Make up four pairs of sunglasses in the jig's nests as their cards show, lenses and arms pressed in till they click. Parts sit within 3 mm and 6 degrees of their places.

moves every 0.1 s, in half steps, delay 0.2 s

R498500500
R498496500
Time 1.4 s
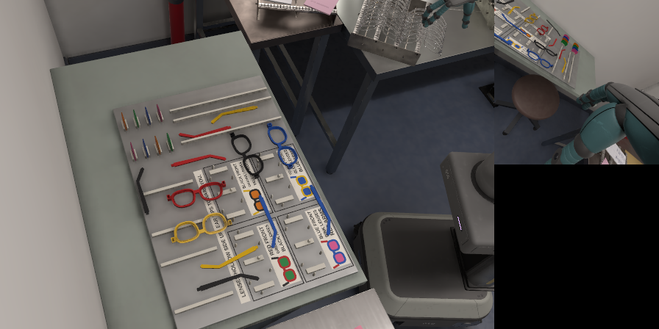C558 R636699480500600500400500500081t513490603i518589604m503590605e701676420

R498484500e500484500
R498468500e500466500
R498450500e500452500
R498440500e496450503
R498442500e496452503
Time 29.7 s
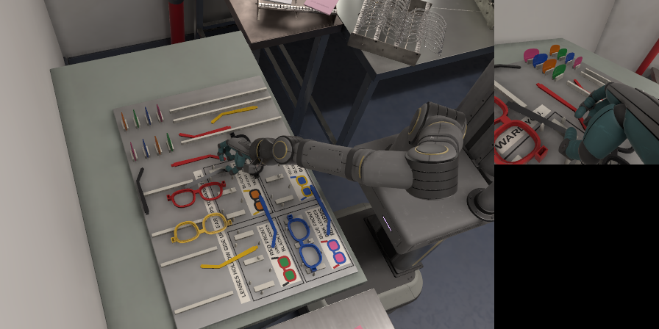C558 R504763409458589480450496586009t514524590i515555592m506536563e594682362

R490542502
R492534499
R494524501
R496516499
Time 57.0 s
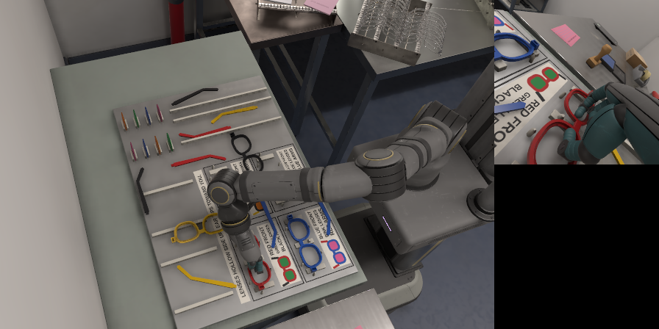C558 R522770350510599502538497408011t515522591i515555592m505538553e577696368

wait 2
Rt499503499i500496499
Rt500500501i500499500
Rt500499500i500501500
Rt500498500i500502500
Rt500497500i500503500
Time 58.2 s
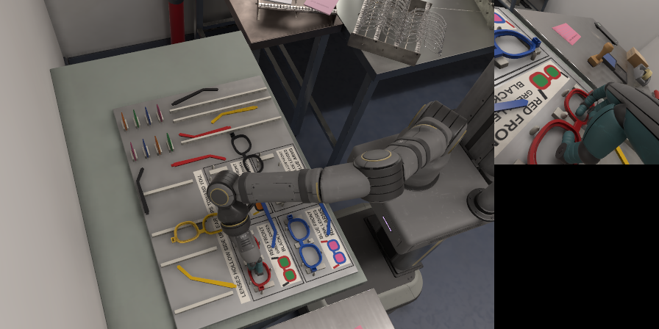C558 R522771350511599502538497408018t515518591i515559592m505537554e576697368

R498494502m500499504
R499480506m500499503
R499464520502500498500
R498450543503500491500m500500501
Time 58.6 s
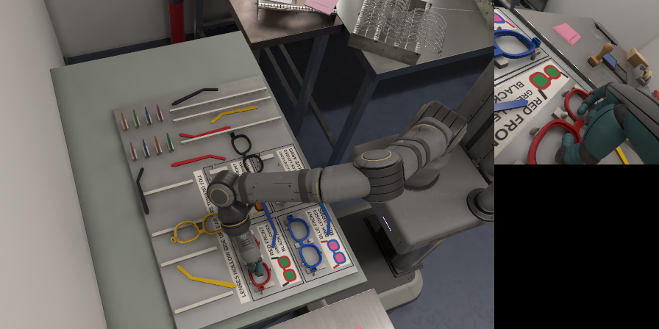C558 R522771350511599502538497408020t514517591i514562591m505537561e576697368

R496440567502500488500
R495436588503500483500
R495436600503498483500e473464561
R496442608502496486500e469458576
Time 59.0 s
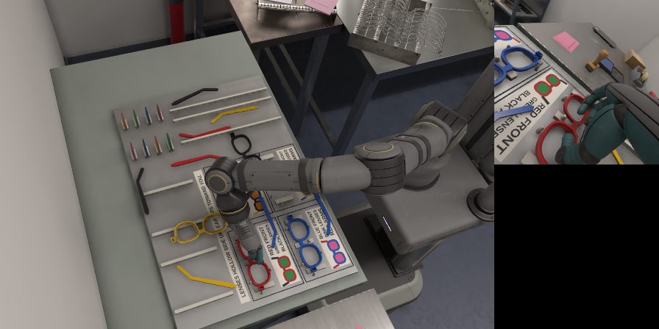C558 R522762358516599503538496408020t514516591i514562591m505536562e574692372

R495452614500496488500e471460585
R494468618500494490500e471474585
R490486621501494494500e471486585
R488504621500494498500
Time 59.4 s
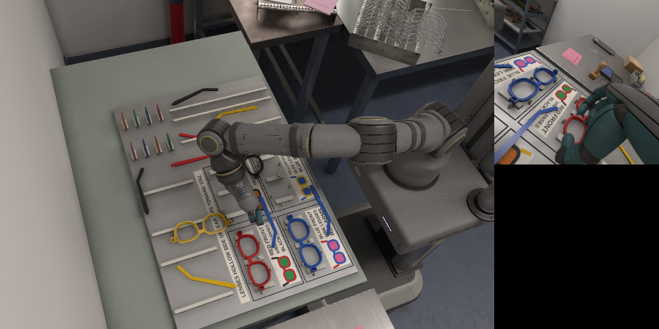C558 R521752378525597504539494408020t514516591i514562591m505536562e569685387

R488524619501494504500
R489542613503494506500
R490550607503494508500
R491552601503496510500
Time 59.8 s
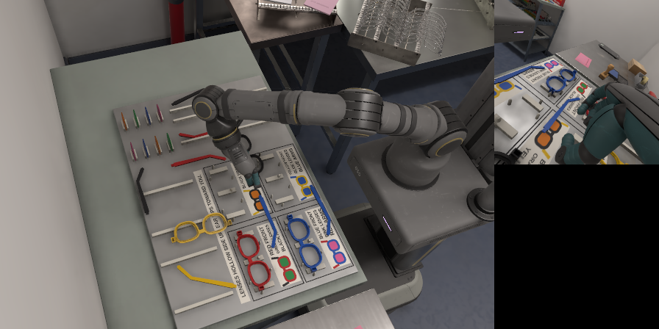C558 R520752398525597505542493410020t514516591i514562591m505536562e565686397

R493544588505496509500
R495528572505498507500
R497514547505498505500e492516513
R498504525
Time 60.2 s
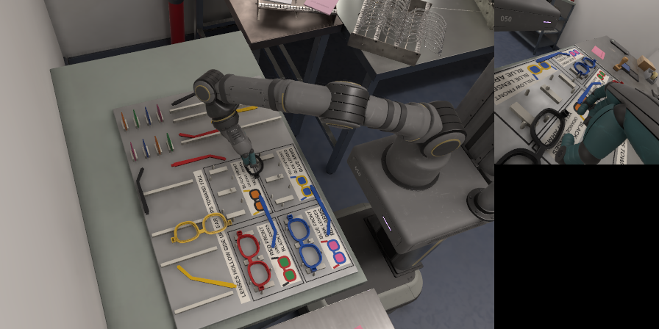C558 R518761417520598507545497411020t514516591i514562591m505536562e561691405

hold
hold
hold
hold
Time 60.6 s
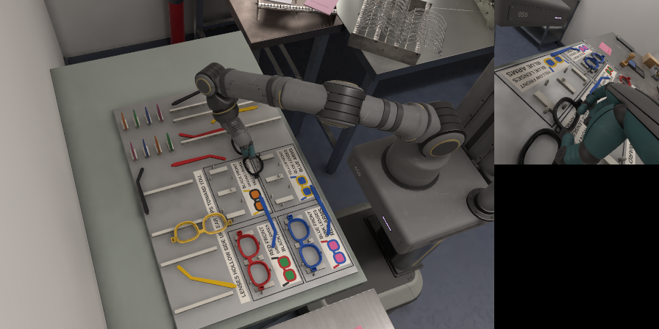C558 R517763423518598510546500411020t514516591i514562591m505536562e560693407

hold
R500500498
hold
R500500498
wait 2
R502518502498500500500
R507536503
R507544503
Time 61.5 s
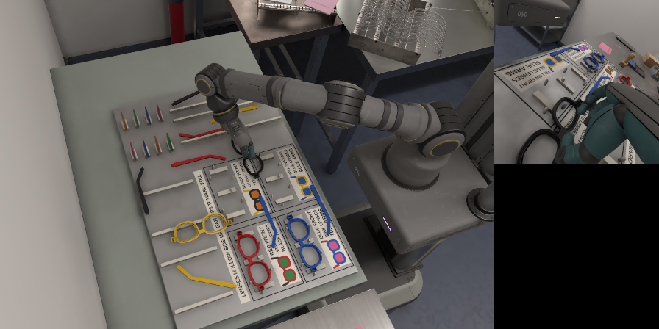C558 R517764423518598509546500411020t514516591i514562591m505536562e560694407

R504536501
R502526502
R502518502
R502510500
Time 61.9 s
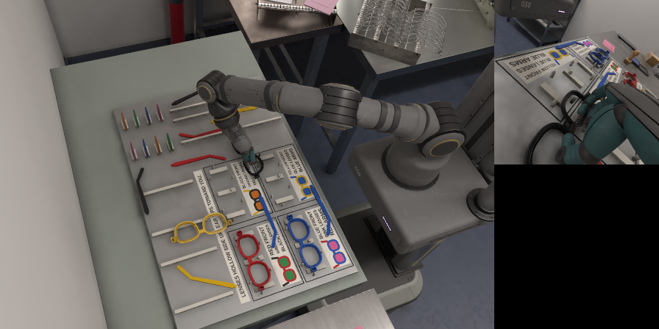C558 R518771423518598509546500411020t514516591i514562591m505536562e559696407

hold
hold
hold
Rt500503499i500497500
